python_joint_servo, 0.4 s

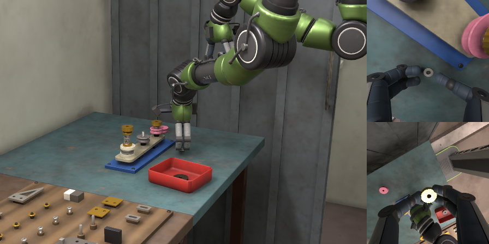R joints -3 -10 125 -13 -87 -157, 408 -219 221, -16 7 -98, -91 38 17, 18, tips 0 -18 143, 12 17 145, -12 18 145. L joints -36 15 58 26 -39 139, 484 -105 11, 0 0 -100, 48 -88 0, 25, tips 0 21 129, 12 -20 131, -12 -20 131. Torso joints 829. Base. Camera -99 1277 560, 37 -88 -30, -92 -39 2
right.servo_j([-0.048, -0.178, 2.179, -0.219, -1.520, -2.735])
right.gripper.move(0.018)
right.move_thumb(0.000, -0.018, 0.143)
right.move_index(0.012, 0.017, 0.145)
right.move_middle(-0.012, 0.018, 0.145)
left.servo_j([-0.620, 0.267, 1.014, 0.460, -0.687, 2.418])
left.gripper.move(0.025)
left.move_thumb(0.000, 0.021, 0.129)
left.move_index(0.012, -0.020, 0.131)
left.move_middle(-0.012, -0.020, 0.131)
torso.move(0.829)
base.move(0.000, 0.000, 0.000)

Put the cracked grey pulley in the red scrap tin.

right.servo_j([-0.048, -0.177, 2.178, -0.219, -1.520, -2.735])
right.gripper.move(0.003)
right.move_thumb(0.000, 0.020, 0.121)
right.move_index(0.012, -0.016, 0.126)
right.move_middle(-0.012, -0.018, 0.125)
left.servo_j([-0.511, 0.242, 1.288, 0.431, -0.959, 2.434])
left.gripper.move(0.044)
left.move_thumb(0.000, 0.031, 0.129)
left.move_index(0.012, -0.030, 0.131)
left.move_middle(-0.012, -0.030, 0.131)
